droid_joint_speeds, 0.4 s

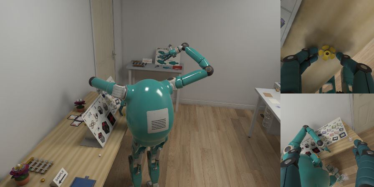R joints 94 132 -38 120 -13 66 -92, 272 -234 554, 43 76 -50, 66 -64 -40, 126, tips 0 -75 146, 12 74 147, -12 74 147. L joints 92 52 -99 133 -109 68 15, 289 119 20, -1 0 -100, 4 -100 0, 45, tips 0 31 145, 12 -31 146, -12 -31 146. Torso joints 469. Base. Camera -1451 610 1068, 85 -32 -42, -34 -94 1

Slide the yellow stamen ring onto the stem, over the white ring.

[0.00, 0.00, 0.00, 0.00, 0.00, 0.00, 0.00, 0.00, 0.000, 0.000, 0.000, 0.000, 0.000, 0.000, 0.000, 0.000, 0.000, 0.01, 0.00, 0.00, 0.00, 0.01, -0.01, 0.00, 0.68, 0.000, -0.010, 0.001, 0.000, 0.012, 0.000, 0.000, 0.012, 0.000, -0.001, 0.000, 0.000, 0.000]
